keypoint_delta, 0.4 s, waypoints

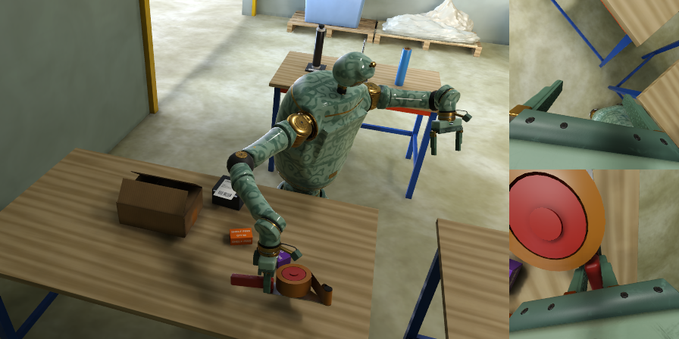R 89 1065 926, 2 98 -22, -18 -21 -96, 22. L 797 904 1502, 12 93 -36, -93 -1 -36, 110. Base. Camera 1149, 3 57 82, 100 -5 0

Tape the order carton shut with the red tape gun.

R538426536556457397577450445 L434513416483490498495491457 B500500500
